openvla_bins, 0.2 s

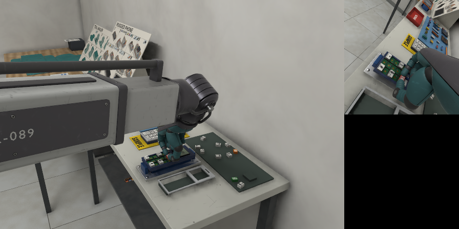R -7 119 776, 1 95 31, -46 -27 84, 0, tips 18 35 104, 19 60 105, 6 34 82, -8 30 74, -17 31 66. Base. Camera 479, 1 -90 -43

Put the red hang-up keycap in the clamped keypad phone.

128 131 129 128 128 128 0 128 128 128 128 128 128 128 128 128 128 128 128 128 128 128 128 128 128
